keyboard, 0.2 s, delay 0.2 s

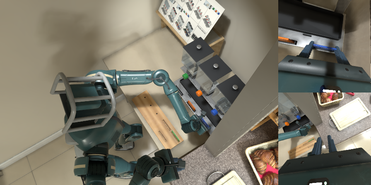R 61 949 123, 56 82 14, 26 -1 -97, 20. L 252 1346 412, 55 77 33, 51 0 -86, 69. Base. Camera 1392, -10 90 42, 99 11 0

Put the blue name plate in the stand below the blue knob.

L> z12
